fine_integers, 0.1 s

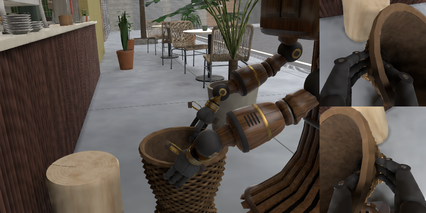R 376 -263 471, 61 17 -78, -18 -92 -35, 21, tips 0 -19 144, 23 15 145, 0 20 146, -23 19 145. L 502 19 471, 32 -61 -73, -59 -73 34, 23, tips 0 21 143, 23 -17 145, 0 -19 146, -23 -18 146. Camera 641 877 988, -11 -95 -30, -99 13 -5
37629,-26260,47108,-26919,4176,-8822,2085,0,-1894,14357,2303,1528,14467,0,1961,14587,-2303,1914,14529,50177,1858,47054,24115,-6914,6961,2257,0,2148,14321,2303,-1709,14533,0,-1879,14558,-2303,-1771,14556

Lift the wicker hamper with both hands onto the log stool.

40199,-25728,51176,-26845,3805,-8845,615,0,724,13043,2303,529,14120,0,443,14061,-2303,504,14052,52176,2934,51120,24079,-6779,7038,777,0,-359,13205,2303,-500,14094,0,-375,14031,-2303,-465,14107
